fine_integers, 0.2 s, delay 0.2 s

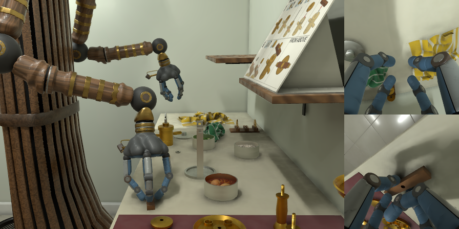R 400 -381 800, 9 -33 -94, 97 25 0, 24, tips 0 -18 179, -25 0 126, 0 26 179, -45 0 179. L 379 485 968, 24 20 -95, -72 70 -4, 44, tips 0 32 179, 32 0 179, 0 -31 179, -32 0 179. Camera 588 -1237 1209, -13 97 -19, 99 13 -2
40010,-38075,79988,17440,22520,-3056,2367,0,-1761,17940,-2493,22,12576,-16,2565,17881,-4452,30,17900,37930,48505,96773,-11127,26073,1249,4358,0,3189,17888,3150,43,17927,49,-3129,17876,-3171,-12,17907

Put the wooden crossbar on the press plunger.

40200,-38023,79902,17428,22510,-3041,2732,0,-2187,17819,-2502,26,12590,-14,2546,17854,-4441,29,17905,37932,48524,96767,-11130,26075,1243,4366,0,3198,17888,3162,43,17924,49,-3141,17872,-3182,-12,17904
